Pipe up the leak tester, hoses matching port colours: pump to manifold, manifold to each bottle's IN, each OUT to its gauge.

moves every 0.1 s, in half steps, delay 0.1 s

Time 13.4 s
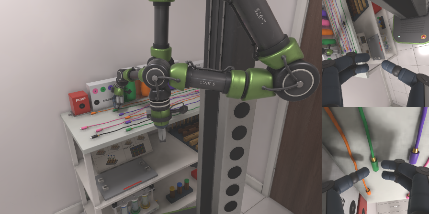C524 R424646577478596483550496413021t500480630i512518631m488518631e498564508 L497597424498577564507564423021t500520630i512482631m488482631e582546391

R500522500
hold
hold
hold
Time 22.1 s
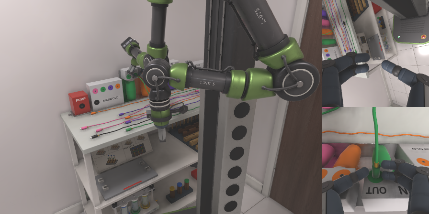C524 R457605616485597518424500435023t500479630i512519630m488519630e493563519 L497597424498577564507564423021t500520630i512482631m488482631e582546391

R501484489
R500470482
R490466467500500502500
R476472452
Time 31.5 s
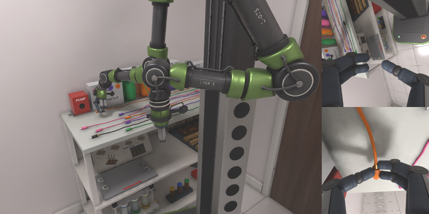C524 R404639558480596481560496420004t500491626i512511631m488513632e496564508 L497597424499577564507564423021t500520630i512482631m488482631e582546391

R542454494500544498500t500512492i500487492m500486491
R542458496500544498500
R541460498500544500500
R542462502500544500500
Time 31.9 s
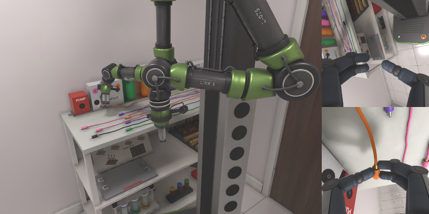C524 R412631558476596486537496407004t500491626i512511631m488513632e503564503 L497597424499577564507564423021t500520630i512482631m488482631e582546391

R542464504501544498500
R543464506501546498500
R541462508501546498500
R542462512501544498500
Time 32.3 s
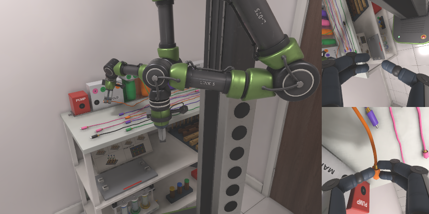C524 R419624559474596494510496401004t500491626i512511631m488513632e509563500 L497597424498577564507564423021t500520630i512482631m488482631e582546391

R542460521501544498500
R542462527501544498500
R540462536501544498500
R540466544503544495500
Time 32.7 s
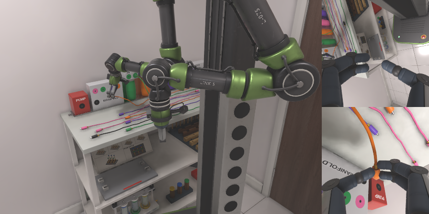C524 R426618563475597502483497402004t500491626i512511631m488513632e510563499 L497597424498577564507564423021t500520630i512482631m488482631e582546391

R538472553503544495500
R537480557501544496500
R531488558501544496500
R529494559501544496500
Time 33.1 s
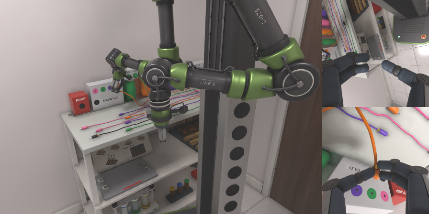C524 R433614573478597509457499410004t500491626i512511631m488513632e506564501 L497597424498577564507564423021t500520630i512482631m488482631e582546391

R524502556501544496500
R519508553500544498500
R510512547500540498500
R502512543500536498500
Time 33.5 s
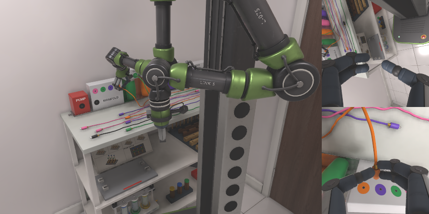C524 R436615583483598514435499424004t500491626i512511631m488513632e500564506 L497597424498577564507564423021t500520630i512482631m488482631e582546391

R496510532501526498500
R494506524502518500500
R495504514502510500500
hold
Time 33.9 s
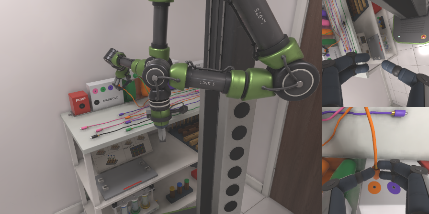C524 R435616588486598517425500434004t500491626i512511631m488513632e495564510 L497597424498577564507564423021t500520630i512482631m488482631e582546391

hold
R501498498
hold
R500498500
R494500508500504500500
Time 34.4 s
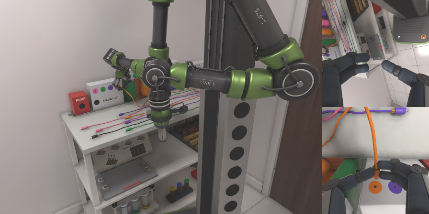C524 R435616588486598517425501434004t500491626i512511631m488513632e495564510 L497597424498577564507564423021t500520630i512482631m488482631e582546391

R488500517500508500500
R485500522500508502500
R483498525500506502500
R487498522
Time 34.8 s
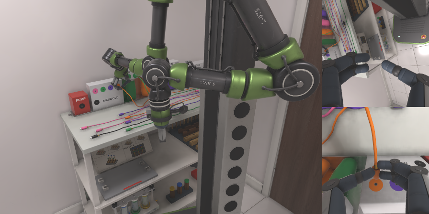C524 R433617592486597518422500437004t500491626i512511631m488513632e491563513 L497597424498577564507564423021t500520630i512482631m488482631e582546391

R488498517500502500500
R491500515
R489498515
R490498517
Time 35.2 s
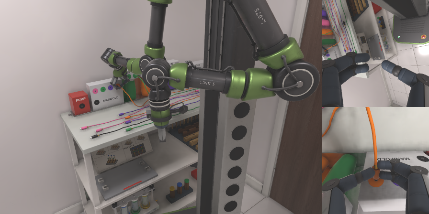C524 R431617595486597518422500438004t500491626i512511631m488513632e489563516 L497597424498577564507564423021t500520630i512482631m488482631e582546391

R485498522
R479496532
R474498537
R474496537
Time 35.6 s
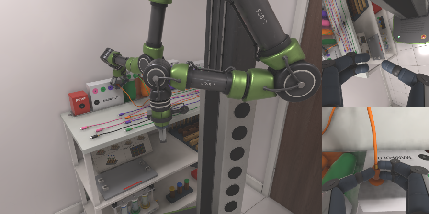C524 R429616597487598517422500438004t500491626i512512631m488513631e486562519 L498597423498577564507564424021t500520630i512482631m488482631e582546390

R481500525
R491498513
R499498502
R503498495
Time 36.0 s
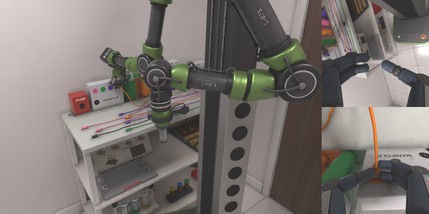C524 R429617597486597518422500438005t500491626i512512631m488513631e486562518 L497597423498577564507564423021t500520630i512482631m488482631e582546390

R506498492
R506498492
hold
Rt500511494i500488492m500487492
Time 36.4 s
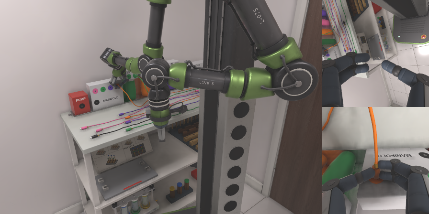C524 R429617597486597518422500438005t500491626i512512631m488513631e487562517 L496597425499577564507564423021t500520630i512482631m488482631e582546391

Rt500512493i500487492m500486492
hold
hold
Rt500507496i500491494m500490494
R504498493t500497501i500500497m500499497
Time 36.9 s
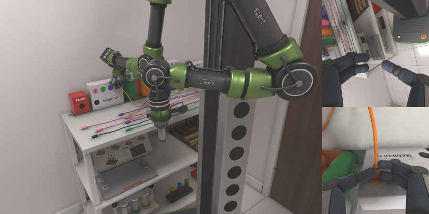C524 R429617597486597518422500438005t500491626i512512631m488513632e487562517 L497597424499577564507564423021t500520630i512482631m488482631e582546391

Rt500490503i500506499m500505499
Rt500489503i500507499m500506499
Rt500489503i500507500m500506500
Rt500496501i500503500m500503500
hold
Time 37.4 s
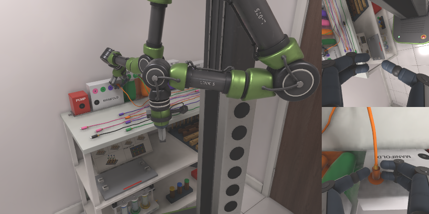C524 R430616596486597518422500438022t500479629i512519630m488518630e488562517 L497597424498577564507564423021t500520630i512482631m488482631e582546391

R501498498t500501500
R503484489500498500500t500501500
R506468476500494500500
R507458447500482500500
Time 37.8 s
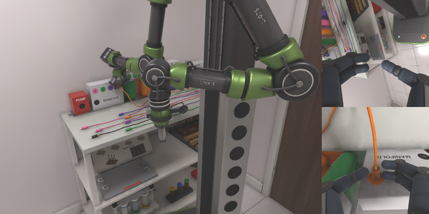C524 R430615595486597518422500437022t500480629i512519630m488519630e489563516 L497597424499577564507564423021t500520630i512482631m488482631e582546391

R507458420500472502500
R503468396500462502500
R497478386500456502500
R491490379499454502500
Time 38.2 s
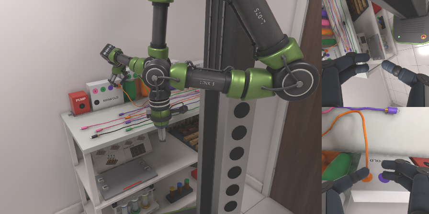C524 R431609581483597515434500425022t500480629i512519630m488519630e499564506 L497597424499577564507564423021t500520630i512482631m488482631e582546391

R486500378499452502500
R482508379499452502500
R478512378499452502500
R476518376499452502500
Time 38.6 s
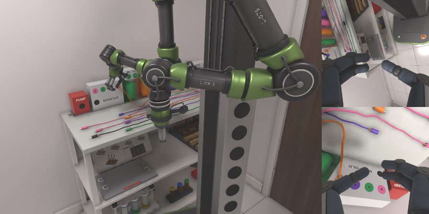C524 R428609559478597510459500409022t500480629i512519630m488519630e511563500 L497597424499577564507564423021t500520630i512482631m488482631e582546391

R471522375499452502500
R469528374499452502500
R465532373497452503500
R465538375497454503500
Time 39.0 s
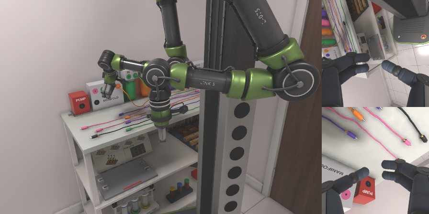C524 R423613537476597503487500401022t500480629i512519630m488519630e519562502 L497597424498577564507564423021t500520630i512482631m488482631e582546391

R464542377497454503500
R465550381497452503500
R466556387495452503500
R469562399495452503500
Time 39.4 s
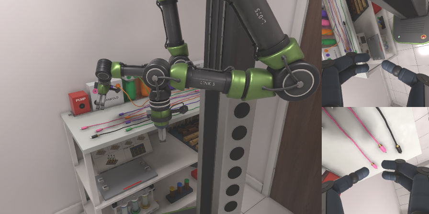C524 R417620515475597495516498401022t500480629i512519630m488519630e519562507 L497597424498577564507564423021t500520630i512482631m488482631e582546391

R474564412497454503500
R481566431496456501500
R488564450496460501500
R495552470498470500500
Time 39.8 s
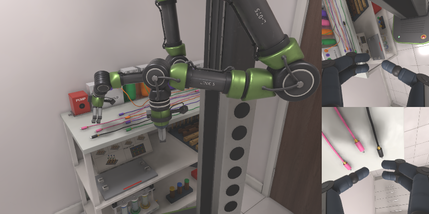C524 R412632500477596486542497409022t500480629i512519630m488519630e516563508 L497597424498577564507564423021t500520630i512482631m488482631e582546391

R499536486499478502500
R501518494
R502508500
hold
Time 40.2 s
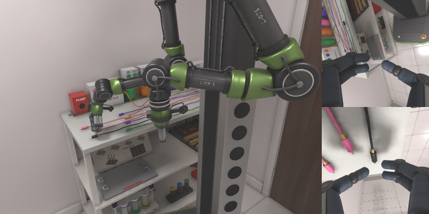C524 R412638497478596482553497415022t500480629i512519630m488519630e516563508 L497597424498577564507564423021t500520630i512482631m488482631e582546391

hold
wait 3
R498500500
hold
hold
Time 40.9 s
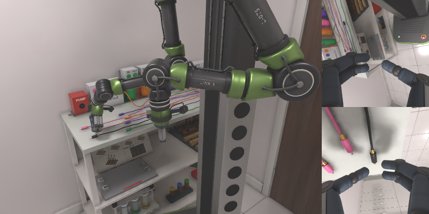C524 R412638497478596482553497415022t500480629i512519630m488519630e515563508 L497597424498577564507564423021t500520630i512482631m488482631e582546391

hold
R501512504500498500500
R503526503500496500500
R505538505
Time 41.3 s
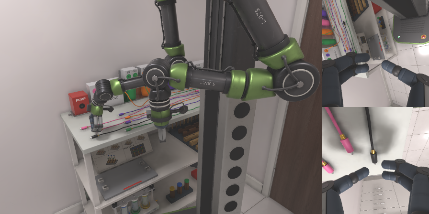C524 R412640497478596482554497416022t500480629i512519630m488519630e515563508 L497597424498577564507564423021t500520630i512482631m488482631e582546391

R505540505500496500500
R503534503
R502528501
R500522502
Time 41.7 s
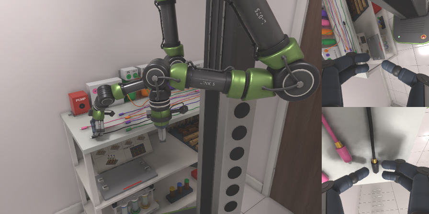C524 R412646498479596482556496417022t500480629i512519630m488519630e514563508 L497597424498577564507564423021t500520630i512482631m488482631e582546391

R502520501
R500512500
hold
hold
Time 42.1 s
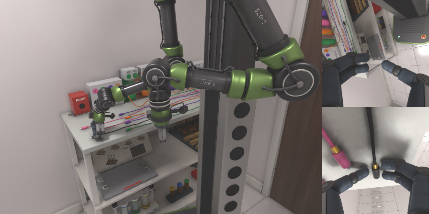C524 R412649498479596482556497417021t500480629i512519630m488519630e513563507 L497597424498577564507564423021t500520630i512482631m488482631e582546391

Rt500504501i500497501m500496501
Ri500496501
Rt500505500m500495500
Rt500505500i500496501m500494500
Rt500505500i500496500m500494499
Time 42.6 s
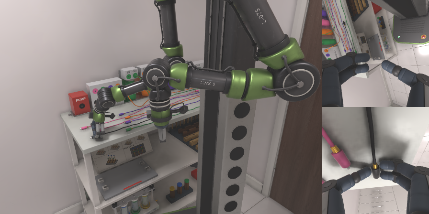C524 R412649498479596482556497417012t500485629i512515630m488514631e513563507 L497597424498577564507564423021t500520630i512482631m488482631e582546391

Rt500505500i500496501m500495500
Rt500499500i500496500m500500499
Rt500503498i500499499m500497498
Rt500509494i500494497m500492495
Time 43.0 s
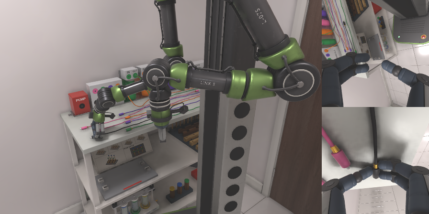C524 R412649498479596482556497417009t500486630i512512630m488513631e513563507 L497597424498577564507564423021t500520630i512482631m488482631e582546391

Rt500515490i500491495m500487493
Rt500516489i500489494m500486492
Rt500514490
hold
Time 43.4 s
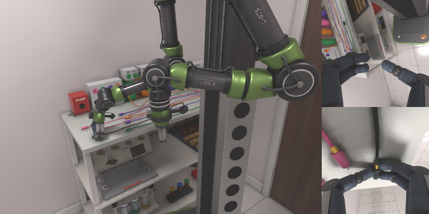C524 R412649498479596482556497417005t500490626i512513630m488513631e513563507 L497597424498577564507564423021t500520630i512482631m488482631e582546391

hold
hold
hold
R500498502
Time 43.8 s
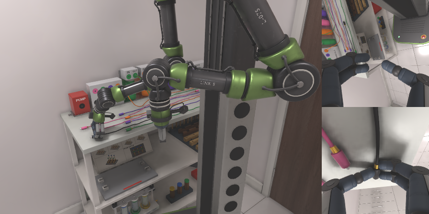C524 R412649498479596482556497417005t500490626i512513630m488512631e513563507 L497597424498577564507564423021t500520630i512482631m488482631e582546391

R500484502500502500500
R500466502502508500500
R499454504502520500500
R498454507502530501500
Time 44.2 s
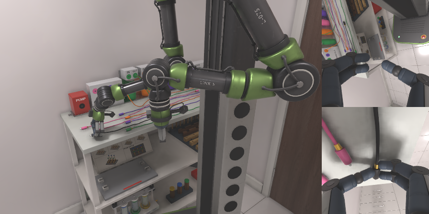C524 R412644498478596483552497414005t500490626i512513630m488513631e514563508 L497597424499577564507564423021t500520630i512482631m488482631e582546391

R497464511502540501500
R494474516502544500500
R489484521502546500500
R484490527504546499500
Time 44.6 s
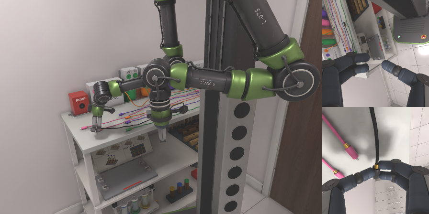C524 R411639501474596491528498404005t500490626i512513630m488513631e512563508 L497597424498577564507564423021t500520630i512482631m488482631e582546391

R481494533504546499500
R477496539503546497500
R473500548501546498500
R468500555501546498500
